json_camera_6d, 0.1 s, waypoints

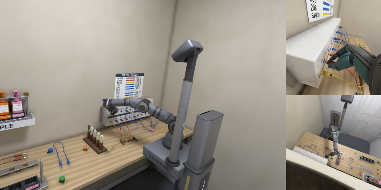R -274 169 1481, -40 63 67, 83 -6 55, 0, tips 8 31 105, 15 49 106, 5 38 53. Base. Camera 777, 11 -96 -26
{"arm": {"position": [-0.274, 0.169, 1.481], "rotation": [-0.384, -0.775, 0.502, 0.832, -0.056, 0.551], "gripper": 0.000, "thumb": [0.008, 0.031, 0.105], "index": [0.015, 0.049, 0.106], "middle": [0.005, 0.038, 0.053]}, "base": [0.000, 0.000, 0.000]}

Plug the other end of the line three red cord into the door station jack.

{"arm": {"position": [-0.275, 0.168, 1.483], "rotation": [-0.384, -0.775, 0.501, 0.831, -0.054, 0.554], "gripper": 0.000, "thumb": [0.012, 0.040, 0.102], "index": [0.015, 0.040, 0.103], "middle": [0.005, 0.038, 0.052]}, "base": [0.000, 0.001, 0.000]}
